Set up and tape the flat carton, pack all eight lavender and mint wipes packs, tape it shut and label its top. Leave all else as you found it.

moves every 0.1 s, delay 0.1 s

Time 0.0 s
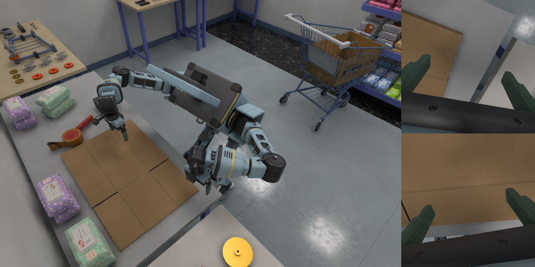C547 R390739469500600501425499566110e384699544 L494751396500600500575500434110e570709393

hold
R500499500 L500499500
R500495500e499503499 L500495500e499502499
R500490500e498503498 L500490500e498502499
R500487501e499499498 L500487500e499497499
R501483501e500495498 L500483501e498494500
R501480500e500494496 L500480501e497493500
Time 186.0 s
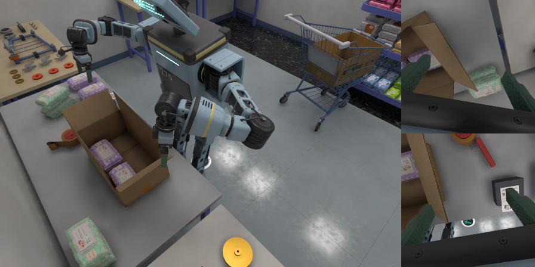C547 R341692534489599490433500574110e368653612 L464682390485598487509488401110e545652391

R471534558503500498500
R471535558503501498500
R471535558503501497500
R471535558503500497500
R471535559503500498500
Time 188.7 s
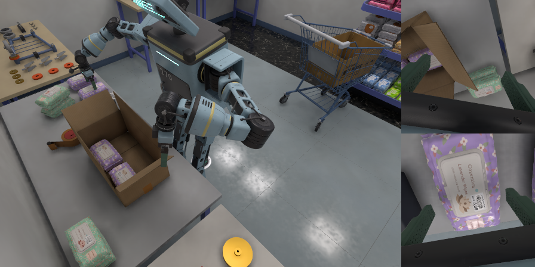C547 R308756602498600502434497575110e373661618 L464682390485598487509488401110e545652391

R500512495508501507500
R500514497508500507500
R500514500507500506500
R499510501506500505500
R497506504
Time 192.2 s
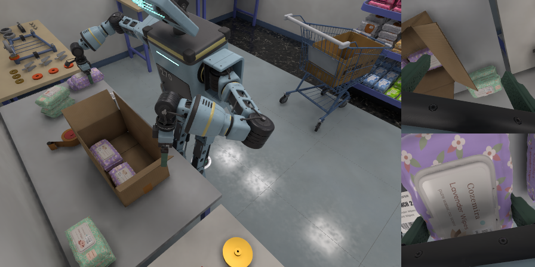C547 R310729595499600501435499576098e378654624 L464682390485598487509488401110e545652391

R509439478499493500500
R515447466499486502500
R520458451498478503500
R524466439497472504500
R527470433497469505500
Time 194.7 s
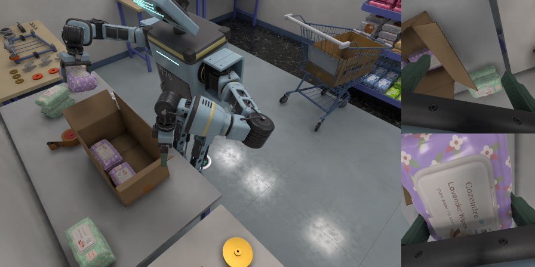C547 R349673498477595480429470437098e355647581 L464682390485598487508488401110e545652391

B497506478
B496510468
B495513459
B494515451
B492518443
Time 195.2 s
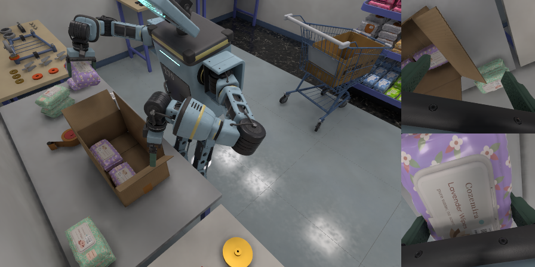C547 R354673515475595484420470448098e370647594 L450682390484598489493488401110e533652381

B491520436
B491521430
B491523426
B491524423
B491524421
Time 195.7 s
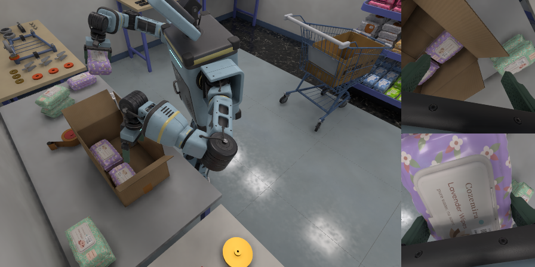C547 R367673541471595491410470470098e406648615 L430682396481598494469488406110e505652365

B491524422
B490524422
R500499500 B490523425
B491522428
B492521433
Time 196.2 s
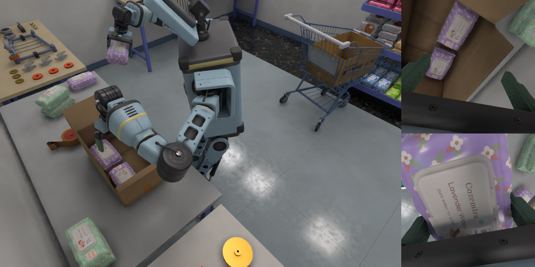C547 R390673565470595499405470497098e448648625 L409682408480598500443488419110e471652357

L499500500 B493519440
B493516447
B494513455
R501499501500500500505 B495511464
B497508474
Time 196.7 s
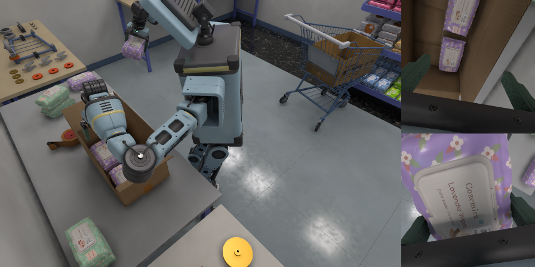C547 R409673577470595505406470516097e477648625 L397682420481598503428488431110e448652358

B498505484
R499499500
hold
hold
hold
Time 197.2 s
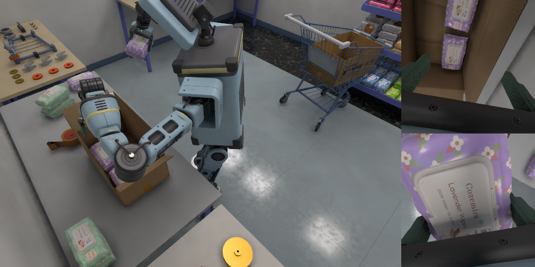C547 R412673579471595506406470518097e481648624 L395682422481598504427488433110e445652358

hold
L497502469500500498500
L494504440499501496500
L494505427499501496500
L494505428499501496500
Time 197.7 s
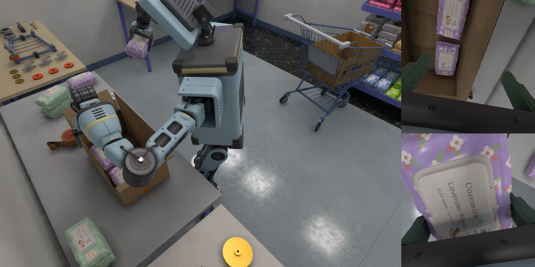C547 R412673579471595506406470518097e481648624 L392683397486599503425492434110e456652351

L493504430499501496500
L492504430498501496500
L492505429498501495500
L493505428499501495500
L493505429499501496500
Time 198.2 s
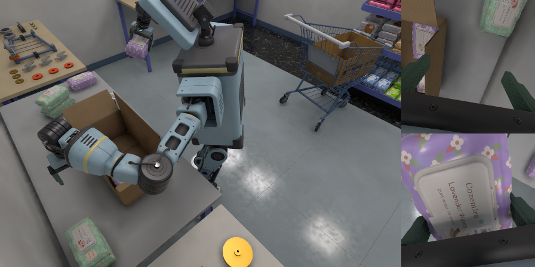C547 R412673579471595506406470518097e481648624 L389685362494600502423497436110e465652348

L493506432498501496500
L493511443498501497500
L495519456498500498500
L497529475498500499500
L498537491
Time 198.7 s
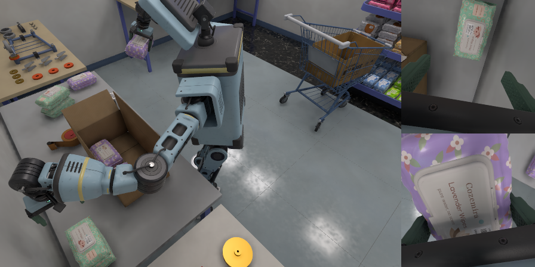C547 R412673579471595506406470518097e481648624 L386696335500600500423500437110e461653349

L499540498
L500542500500500500500
L500542501e502503500
L499542501
L499540500
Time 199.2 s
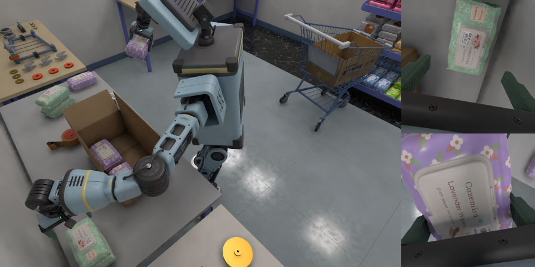C547 R412673579471595506406470518097e482647624 L386719335500600500422500437110e461656349

L501543500
L501542500
L500538500
L500523500
L500507500
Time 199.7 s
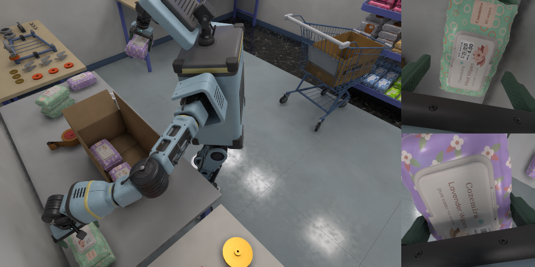C547 R411673579471595506406470518097e481647624 L386737334500600500422500437110e459662351

hold
hold
hold
hold
L503504497497499504500
L506509495494499508500
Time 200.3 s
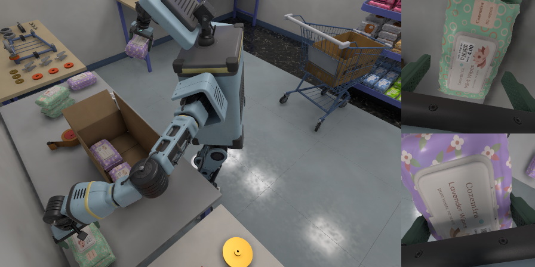C547 R411673579471595506406470518097e481647624 L386737335499600499423499437110e460661350

L506512496493500509500
L502514499493500508500
L500513500494500507500
L499511500495500506500
L496506497
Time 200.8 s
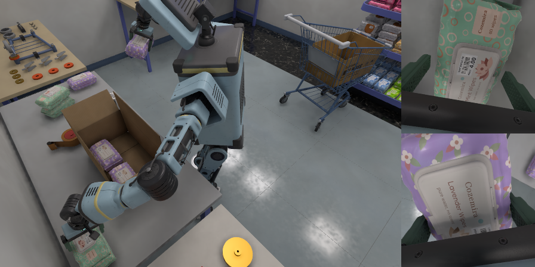C547 R411674579471595506406470518097e481647624 L387744333483598486425478438110e467659347

L494503494501500499500
L495506495506500494500
L497509497509500489500
L498510499510500487500
L499510500511500487500
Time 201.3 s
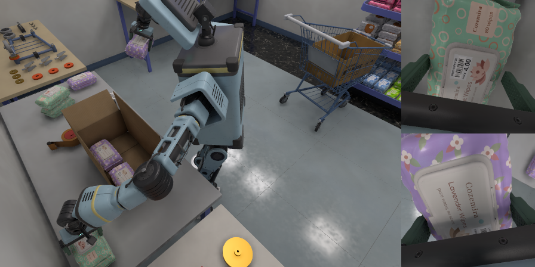C547 R412673579471595506406470518097e481647624 L386747331494600495423493436110e456666352

L500510500510500488500
L501508501508500490500
L503505503504500495500
L505504503
L506505501496500503500e517491485
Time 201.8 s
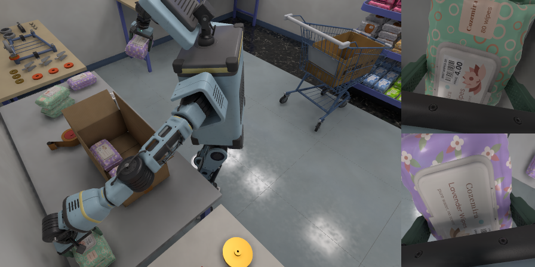C547 R411674579471595506406470518097e481647624 L386751333511599510424515437110e446672361

L504508501494500506500
L502510500494499508500
L500510499494499507495
L500507500497500504500
L500503500499500502495
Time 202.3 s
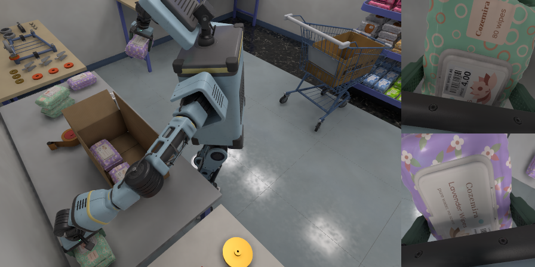C547 R412673579471595506406470518097e481647624 L387756333500600500423500436106e454669354

hold
L500500500500500500495
hold
L500501500500500500495
hold
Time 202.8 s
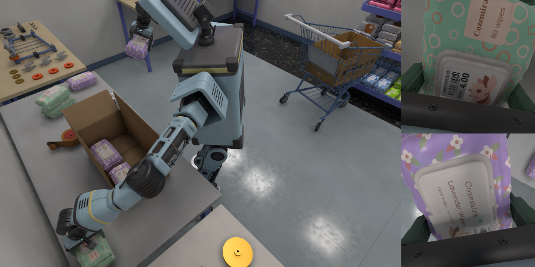C547 R412673579471595506406470518097e481647624 L387756333499600499423499436098e454668354

hold
hold
L500500500500500500495
L500493500
L500479500
L500461502
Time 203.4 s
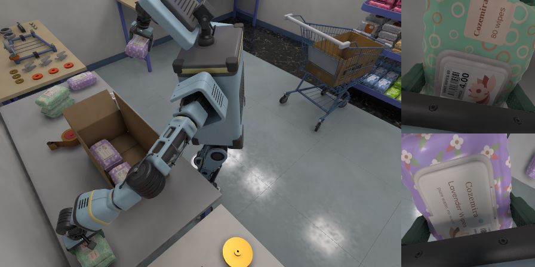C547 R411674579471595506406470518097e481648624 L387754333499600499423499436096e456667353

L500443504500500500495
L500432506
L500430507
L500432507
L500434507501500500495
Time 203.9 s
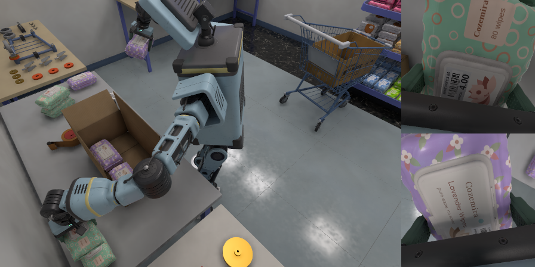C547 R412673579471595506406470518097e481647624 L387722336499600499423499436095e463656348

L500433507
L501433507
L500435509
L500439512499502500500
L499449524499505501500
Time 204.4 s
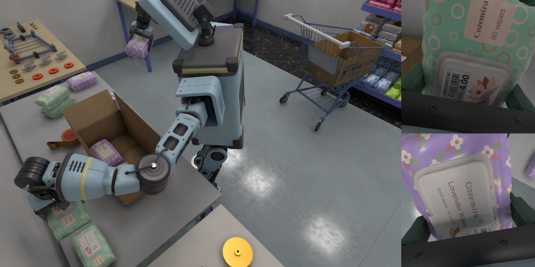C547 R412673579471595506406470518097e481647624 L387686340499600500423499436094e461652349

L499466541500510503500e495494502
L498481557500514504500e501494500
L498492568500517506500e498498501
L497498575501520507500e494502503
L498500577501520506500e487502506
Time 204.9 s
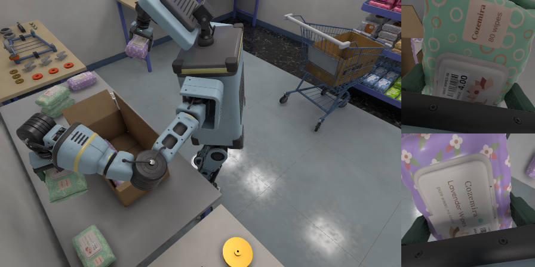C547 R412673579470595506406470518097e481647624 L386673368490600499410491457094e459650350

L498501576500520506500e480501510
L497500576499520507500e474501514
L497498577499520507500e470500518
L498500577498520507500e465501523
L497498576498519508500e462500529
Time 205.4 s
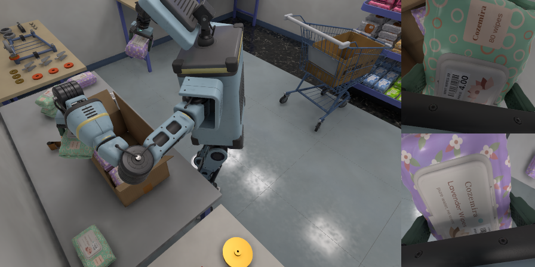C547 R412673579471595506406470518097e481648624 L385673410478598503403479493094e444650359

L497499576497519507500e460499535
L499498559498515506500
L500499528
hold
L501499497501500500500
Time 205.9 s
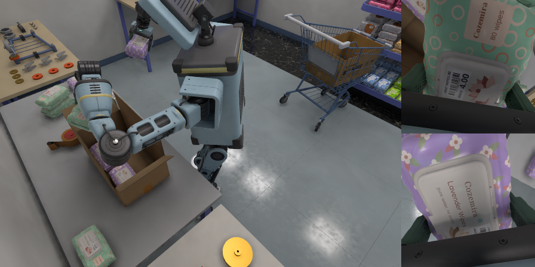C547 R411674579471595506406470518097e481648624 L384673438470595506406469518094e431650371

hold
hold
L500499500
hold
B501499504
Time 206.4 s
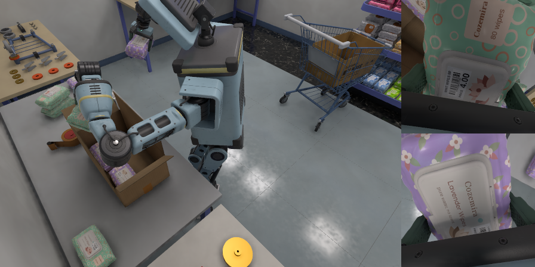C547 R411673579471595506406470518097e481648624 L384673438470595506407469518094e431650371

B502496513
B503493523
B505489534
B507487543
B508484552
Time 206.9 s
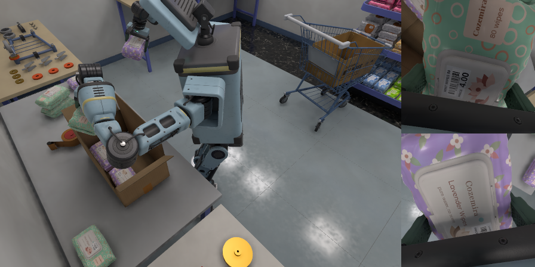C547 R401673573470595503405470509097e466648626 L388673430469595503405469508094e442650368

B509482559
B510480566
B511479570
B512478574
B512477578
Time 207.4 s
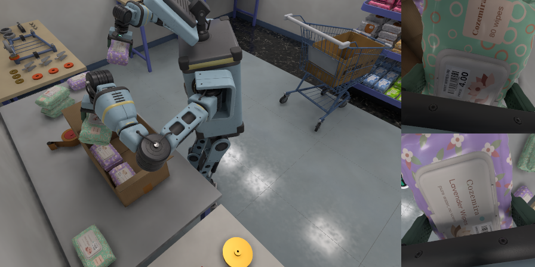C547 R379673555470595495406470484097e428647622 L402673413469595495406469484094e470650367

B512477579
B513477578
B513477576
B512478573
B510480569
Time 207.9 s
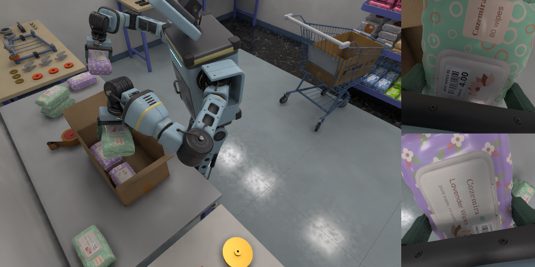C547 R361673531473595488413470460097e387647606 L421673400472595487414469460094e502650375

B509482562
B508483555
B507485547
B506488538
B505492528
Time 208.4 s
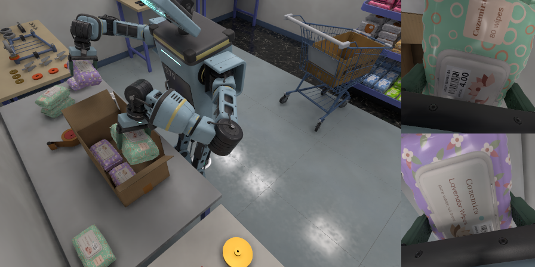C547 R351673508476595482424470442097e363647589 L438673393475595482425469442094e521650385

B503495518
hold
hold
hold
hold
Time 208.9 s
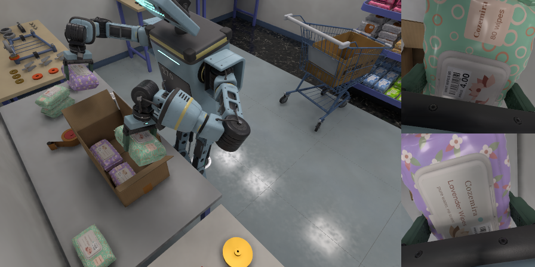C547 R350673503477595481427470439097e359647586 L442673392476595481427469439094e524650387

hold
hold
hold
hold
hold
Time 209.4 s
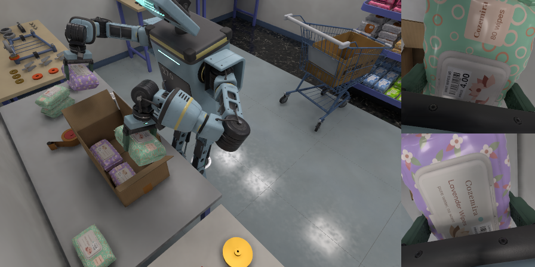C547 R350673503477595481427470439097e359648586 L442673392476595481427469439094e524650387

hold
hold
hold
hold
hold
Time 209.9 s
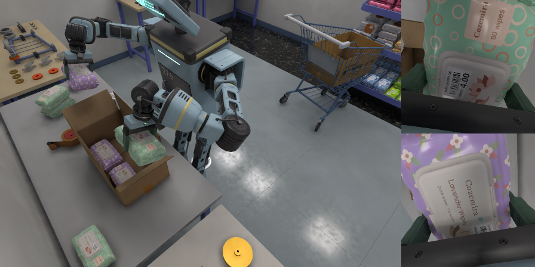C547 R350673503477595481427470439097e359648586 L442673392476595481427469439094e524650387

hold
hold
R515512480503500496500 L486512517504500496500
R529525460507499491500 L472525533507499491500
R533532452509498490500 L465532538508499489500
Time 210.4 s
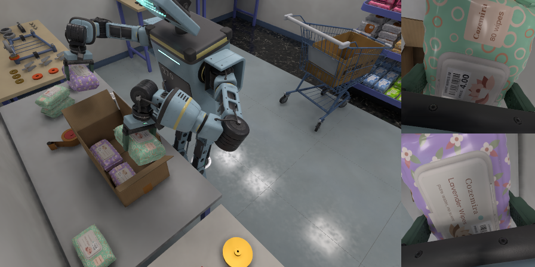C547 R357679495483598486425478437097e357649575 L436679400483597486426478437094e514652387

R533530453508499490500 L465531537509499490500e451501507
R535530457508499490500 L469531539509499491500e456500510
R534532462507499491500 L474532538508499492500e459508512
R532538472505499493500 L481539536506500493500e467518511
R531546482505500494500 L488546533505500494500e476524510
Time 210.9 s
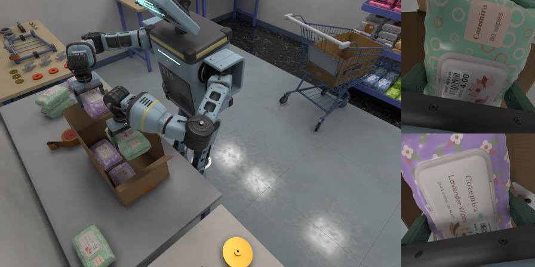C547 R372696474499600500425499434097e359657547 L421695418499600499425499434094e491657393

R527548490503500496500 L495548528504500496500e486525508
R523548497502500497500 L500548523503500498500e494525507
R517550503 L505550517e500526505
R511548506 L507549511e504525503
R509548508 L509549508500500500500
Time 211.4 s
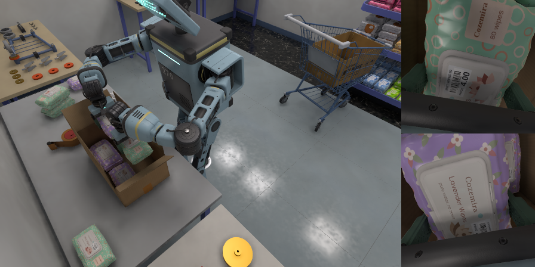C547 R385723471505600505425507435097e363671543 L420723430505600504425507434094e487671396

R508548508 L509549507
R507546507e505520504 L508547507
R507545506e506519503 L507546506
R505542505e507519501 L505543505
R503539503e508518500 L504540502
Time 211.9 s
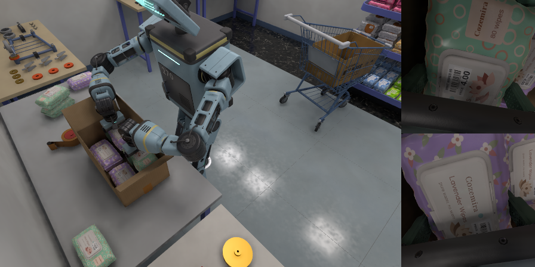C547 R389749475506600505425507435097e366682545 L424750434505600504425507434094e490683399

R500498500e499500500 L500497500500500500500
Re494488500
R497479497498500501500
L504504502501500498500
R500497499
